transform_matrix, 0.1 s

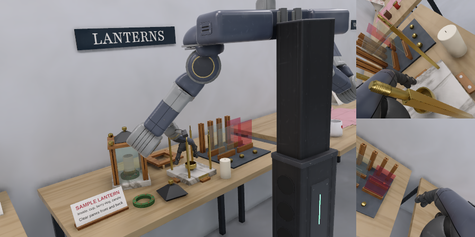R 306 -463 413, 0 0 -100, 100 0 0, 96, tips 15 -12 123, 24 105 124, 6 106 125, -10 40 66, -22 39 59. L 444 90 91, 9 3 -100, -19 98 1, 96, tips 15 12 123, 24 -105 125, 7 -106 125, -10 -41 66, -21 -39 60. Base. Camera -669 716 591, 86 -46 -23, -49 -87 -8
right matrix: 0.000 1.000 -0.003 0.306 1.000 0.000 0.003 -0.463 0.003 -0.003 -1.000 0.413; gripper: 0.096; thumb: 0.015 -0.012 0.123; index: 0.024 0.105 0.124; middle: 0.006 0.106 0.125; ring: -0.010 0.040 0.066; little: -0.022 0.039 0.059
left matrix: -0.977 -0.190 0.093 0.444 -0.188 0.982 0.026 0.090 -0.096 0.008 -0.995 0.091; gripper: 0.096; thumb: 0.015 0.012 0.123; index: 0.024 -0.105 0.125; middle: 0.007 -0.106 0.125; ring: -0.010 -0.041 0.066; little: -0.021 -0.039 0.060
base: 0.000 0.000 0.000

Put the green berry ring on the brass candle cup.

right matrix: 0.000 1.000 -0.002 0.305 1.000 0.000 0.001 -0.463 0.001 -0.002 -1.000 0.414; index: 0.023 0.106 0.124; little: -0.021 0.039 0.059
left matrix: -0.957 -0.275 0.089 0.428 -0.273 0.961 0.035 0.136 -0.095 0.009 -0.995 0.092; thumb: 0.015 0.013 0.123; index: 0.024 -0.106 0.125; middle: 0.007 -0.107 0.125
